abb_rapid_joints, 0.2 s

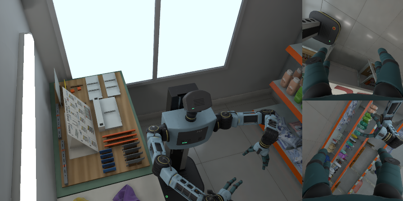R joints 109 13 -106 48 -5 76 71, 547 69 259, -25 88 -40, -57 20 79, 112, tips 19 -66 131, 19 66 131, -19 66 131, -19 -66 131. L joints 102 83 -69 121 112 -109 -106, 358 314 184, 7 -12 -99, 87 49 0, 112, tips 19 66 131, 19 -66 131, -19 -66 131, -19 66 131. Torso joints 565. Base. Camera 1028 -541 1611, -66 19 -73, 26 97 2
T_ROB_R: MoveAbsJ [109.2,12.9,-105.8,47.9,-4.6,75.7,71.4], vmax, fine, tool0;
T_ROB_R: g_MoveTo 111.7;
T_ROB_R: Set_thumb [18.6,-66.1,131.1];
T_ROB_R: Set_index [18.6,65.9,131.1];
T_ROB_R: Set_middle [-18.6,65.9,131.1];
T_ROB_R: Set_ring [-18.6,-66.0,131.1];
T_ROB_L: MoveAbsJ [102.0,82.5,-68.6,121.2,112.3,-109.4,-105.7], vmax, fine, tool0;
T_ROB_L: g_MoveTo 111.7;
T_ROB_L: Set_thumb [18.6,66.0,131.1];
T_ROB_L: Set_index [18.6,-66.1,131.0];
T_ROB_L: Set_middle [-18.6,-66.1,131.0];
T_ROB_L: Set_ring [-18.6,66.0,131.1];
Set_torso [565.4];
Set_base [0.0,0.0,0.0];

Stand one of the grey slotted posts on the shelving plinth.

T_ROB_R: MoveAbsJ [95.1,27.1,-86.0,67.7,17.7,49.8,41.5], vmax, fine, tool0;
T_ROB_R: Set_thumb [18.6,-65.8,131.2];
T_ROB_R: Set_index [18.6,65.7,131.2];
T_ROB_R: Set_middle [-18.6,65.7,131.2];
T_ROB_R: Set_ring [-18.6,-65.7,131.2];
T_ROB_L: MoveAbsJ [102.0,82.4,-68.5,121.1,112.3,-109.5,-105.6], vmax, fine, tool0;
T_ROB_L: Set_thumb [18.6,66.1,131.0];
T_ROB_L: Set_ring [-18.6,66.1,131.0];
Set_base [0.1,0.0,0.0];
